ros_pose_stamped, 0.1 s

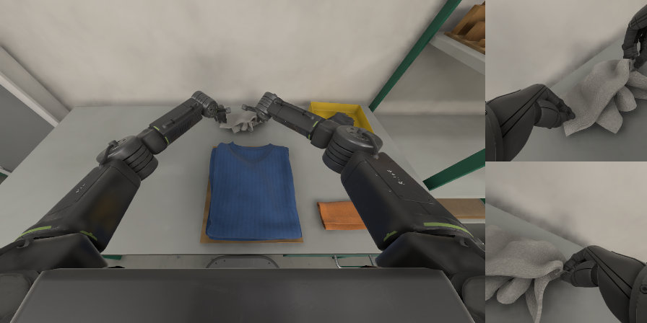R 716 -75 173, 9 16 -98, 95 -30 4, 2, tips 13 45 103, 18 59 105, 4 61 105, -11 55 102, -23 57 91. L 714 86 173, 3 -19 -98, -100 4 -4, 0, tips 10 -46 102, 19 -42 105, 3 -54 103, -11 -46 103, -23 -47 92. Base. Head 0 54. Camera 128 0 682, 58 0 -82, 0 -100 0
right_pose: {position: {x: 0.7162, y: -0.0750, z: 0.1729}, orientation: {x: -0.802, y: -0.590, z: -0.086, w: 0.039}}
right_gripper: {position: 0.0021}
right_thumb: {thumb_x: 0.0134, thumb_y: 0.0452, thumb_z: 0.1027}
right_index: {index_x: 0.0176, index_y: 0.0586, index_z: 0.1051}
right_middle: {middle_x: 0.0037, middle_y: 0.0613, middle_z: 0.1049}
right_ring: {ring_x: -0.0108, ring_y: 0.0550, ring_z: 0.1023}
right_little: {little_x: -0.0234, little_y: 0.0571, little_z: 0.0913}
left_pose: {position: {x: 0.7144, y: 0.0856, z: 0.1732}, orientation: {x: 0.687, y: -0.720, z: 0.079, w: 0.057}}
left_gripper: {position: 0.0000}
left_thumb: {thumb_x: 0.0101, thumb_y: -0.0457, thumb_z: 0.1015}
left_index: {index_x: 0.0186, index_y: -0.0420, index_z: 0.1055}
left_middle: {middle_x: 0.0034, middle_y: -0.0541, middle_z: 0.1025}
left_ring: {ring_x: -0.0107, ring_y: -0.0459, ring_z: 0.1026}
left_little: {little_x: -0.0230, little_y: -0.0465, little_z: 0.0917}
base: {forward: 0.0000, left: 0.0000, turn_left: 0.000}
head: {pan: -0.002, tilt: 0.951}

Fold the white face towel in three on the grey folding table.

right_pose: {position: {x: 0.7134, y: -0.0775, z: 0.1865}, orientation: {x: -0.781, y: -0.618, z: -0.082, w: 0.043}}
right_gripper: {position: 0.0000}
right_thumb: {thumb_x: 0.0173, thumb_y: 0.0713, thumb_z: 0.0861}
right_index: {index_x: 0.0170, index_y: 0.0404, index_z: 0.0996}
right_middle: {middle_x: 0.0038, middle_y: 0.0525, middle_z: 0.1026}
right_ring: {ring_x: -0.0108, ring_y: 0.0557, ring_z: 0.1022}
right_little: {little_x: -0.0232, little_y: 0.0574, little_z: 0.0916}
left_pose: {position: {x: 0.7125, y: 0.0873, z: 0.1862}, orientation: {x: 0.691, y: -0.717, z: 0.076, w: 0.054}}
left_thumb: {thumb_x: 0.0170, thumb_y: -0.0709, thumb_z: 0.0861}
left_index: {index_x: 0.0157, index_y: -0.0216, index_z: 0.0945}
left_middle: {middle_x: 0.0035, middle_y: -0.0534, middle_z: 0.1023}
left_ring: {ring_x: -0.0106, ring_y: -0.0454, ring_z: 0.1024}
left_little: {little_x: -0.0229, little_y: -0.0463, little_z: 0.0917}
base: {forward: -0.0001, left: -0.0001, turn_left: 0.000}
